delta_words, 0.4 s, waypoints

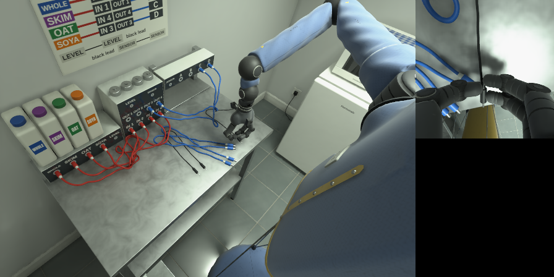R 226 857 718, 2 100 -6, 89 1 46, 2, tips 0 -15 158, 15 6 160, -15 13 161. Base. Camera 898, 8 77 63, 100 -10 0

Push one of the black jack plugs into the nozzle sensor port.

R left 78 up 51 near 90 tipnear 4 cw 26 tipright 1 close 2t500506498i500496498m500494497 B500500500
